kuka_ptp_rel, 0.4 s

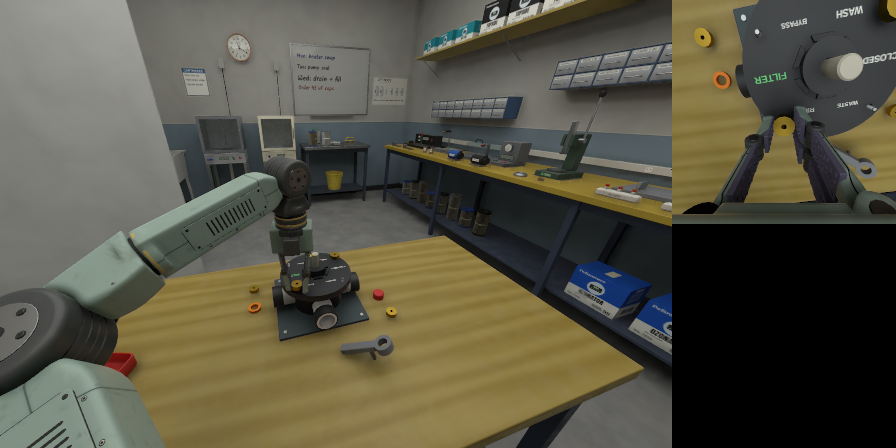R joints -33 108 70 98 68 106 -51, 665 -163 117, 0 0 -100, -36 -93 0, 24. Torso joints 566. Base. Camera 237 -43 468, 80 -42 -43, -46 -89 0

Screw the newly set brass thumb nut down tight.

PTP_REL {A1 0.29, A2 -0.56, A3 -0.36, A4 0.01, A5 0.34, A6 0.43, A7 47.27}
GRIP(19.1)
